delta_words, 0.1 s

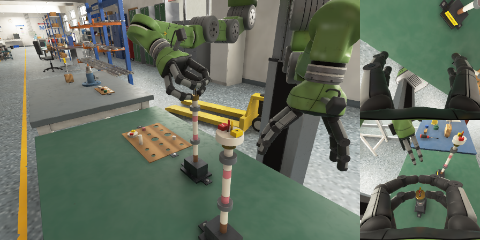R 44 148 494, 59 57 -57, -69 0 -72, 0, tips 18 -9 130, 18 4 130, -18 17 130, -18 -17 131. L 240 248 367, -13 99 -7, -96 -10 28, 126, tips 18 74 147, 18 -74 147, -18 -74 147, -18 74 147. Base. Camera 404, -2 41 91, 100 4 0

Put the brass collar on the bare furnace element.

R down 2 tipaway 0 open 1t500502499i500498499m500497499r500503499 L right 0 B500500500
